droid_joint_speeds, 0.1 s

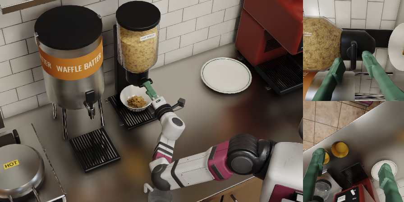R joints 115 8 6 -156 116 -160, 526 5 445, 0 0 -100, 0 100 0, 100. L joints -13 50 85 -60 -38 -137, 424 609 210, 73 68 0, 20 -21 -96, 34. Torso joints 887. Camera -866 238 1600, 65 18 -74, 30 -95 3

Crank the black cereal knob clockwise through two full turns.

[0.00, -0.01, 0.00, 0.00, -0.01, 0.00, 0.00, 0.05, -0.04, -0.09, -0.17, 0.00, 2.18, 0.66, 0.000]
